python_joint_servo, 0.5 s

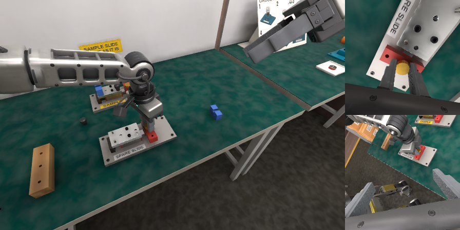R joints 64 60 -31 111 -60 89 -2, 386 -179 1152, 6 74 -67, 84 -40 -36, 110. L joints 90 16 -106 83 -88 74 -166, 470 39 874, 0 0 -100, 80 61 0, 23. Torso joints 412. Base. Camera 119 -8 1285, 68 -7 -73, -10 -100 0
right.servo_j([1.122, 1.050, -0.535, 1.934, -1.050, 1.551, -0.032])
right.gripper.move(0.110)
left.servo_j([1.577, 0.278, -1.857, 1.448, -1.531, 1.288, -2.897])
left.gripper.move(0.023)
torso.move(0.412)
base.move(0.000, 0.000, 0.000)

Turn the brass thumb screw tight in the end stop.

left.servo_j([1.575, 0.277, -1.857, 1.444, -1.532, 1.287, -2.899])
left.gripper.move(0.033)
